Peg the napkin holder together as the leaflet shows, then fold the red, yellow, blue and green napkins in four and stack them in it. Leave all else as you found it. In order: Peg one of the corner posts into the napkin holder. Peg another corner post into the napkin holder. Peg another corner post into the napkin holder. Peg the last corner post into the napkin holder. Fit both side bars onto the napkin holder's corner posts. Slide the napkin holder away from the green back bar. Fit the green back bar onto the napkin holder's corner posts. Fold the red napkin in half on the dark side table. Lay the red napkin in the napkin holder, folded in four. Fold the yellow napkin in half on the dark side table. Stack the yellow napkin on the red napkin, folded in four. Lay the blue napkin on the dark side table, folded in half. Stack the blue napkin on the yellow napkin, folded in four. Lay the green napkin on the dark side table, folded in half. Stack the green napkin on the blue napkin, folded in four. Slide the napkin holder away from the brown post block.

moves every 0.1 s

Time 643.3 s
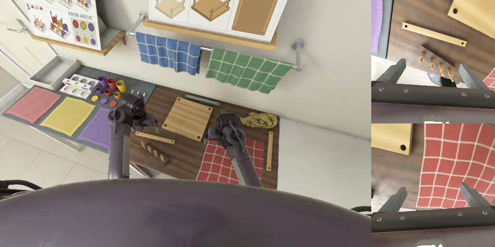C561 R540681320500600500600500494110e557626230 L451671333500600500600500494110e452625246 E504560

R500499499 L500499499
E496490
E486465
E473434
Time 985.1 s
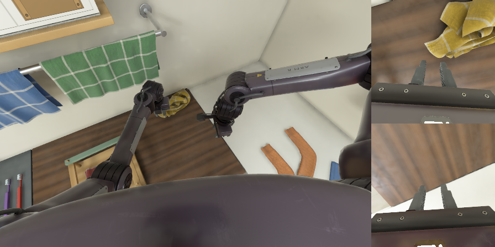C561 R534655323498600508485492599030e597547303 L466674358498599510599500515028e448614266 E492560

L495506519501500500503
L496508513
L498508507
L499506502500500500500
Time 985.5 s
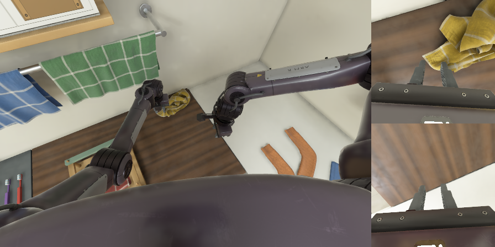C561 R534655322498600508485492599030e598547303 L465678366498599510599500515031e448609272 E492560

L499503501
hold
L499500499
hold
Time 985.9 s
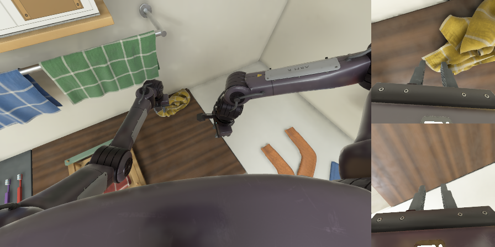C561 R534655323498600508485492599030e597547303 L465679367498599510599500515031e448608273 E492560

hold
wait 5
L499500498499500500500
L499502499498500499500
L499504500497500499500
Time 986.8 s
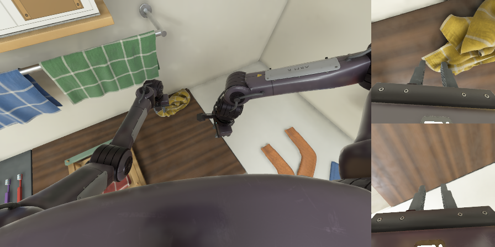C561 R534655323498600508485492599030e597547303 L465679367499600509599500515031e449607275 E492560

L500506499497500500500
L500507499496500500500
L500506499496500499500
L500503499497500499500
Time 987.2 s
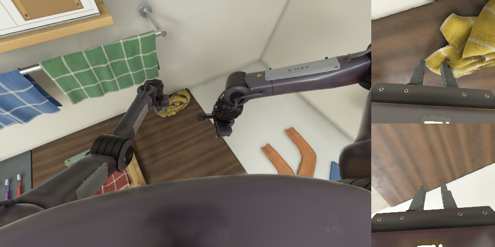C561 R534655323498600508485492599030e597547303 L465682368499600503599500515031e450602280 E492560

L500502497
L499500498
hold
hold
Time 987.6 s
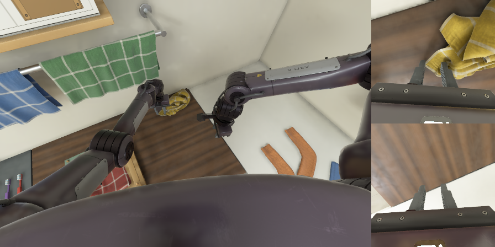C561 R534655323498600508485492599030e597547303 L465684368500600501599500515031e450600282 E492560

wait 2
L499501497
L499502497
L499502498
L499502498
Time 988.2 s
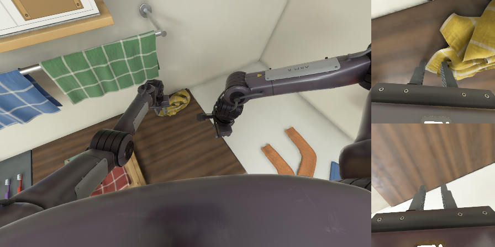C561 R534655323498600508485492599030e597547303 L465684368500600501599500515031e451599282 E492560

L499502497499500500500
L499502497499500500495
hold
hold
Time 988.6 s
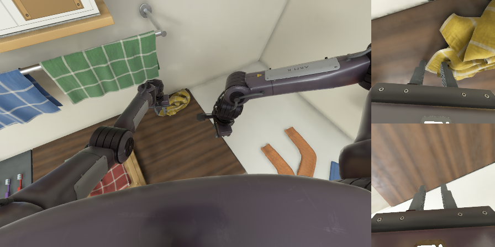C561 R534655323498600508485492599030e597547304 L465684369500600501599500514031e451598284 E492560

hold
hold
L499501496
L499501496500500500496
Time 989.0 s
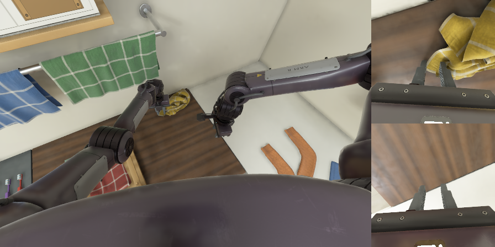C561 R534655323498600508485492599030e597547303 L465684368500600501599500515026e451598284 E492560

hold
L498502496
hold
L498502496500500501495
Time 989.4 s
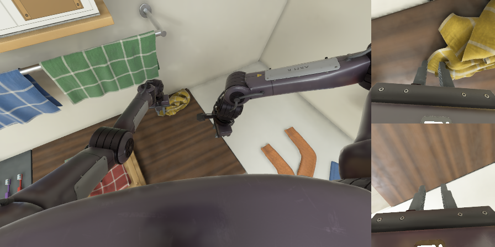C561 R534655323498600508485492599030e597547303 L465685369501600501599499514017e451598284 E492560

hold
hold
hold
L498503496499499500496
hold
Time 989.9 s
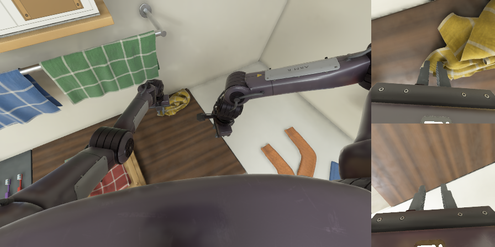C561 R534655323498600508485492599030e597547304 L465685369501600501599499515013e451597284 E492560

L498502496500500501500
hold
L497502496500500501495
hold
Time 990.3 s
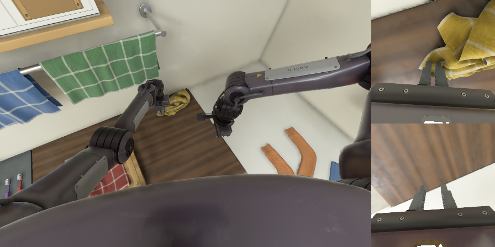C561 R534655323498600508485492599030e597547303 L465684369500600501599500514007e451598284 E492560

L498502495499500500497
hold
hold
hold
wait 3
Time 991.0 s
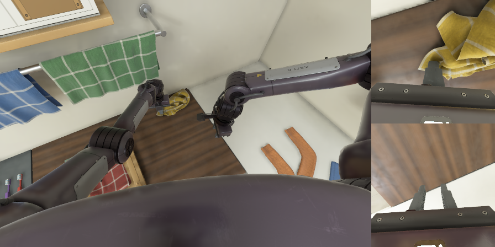C561 R534655323498600508485492599030e597547303 L465685369500600501599499514000e451598284 E492560

L498503496
hold
L498502495
hold
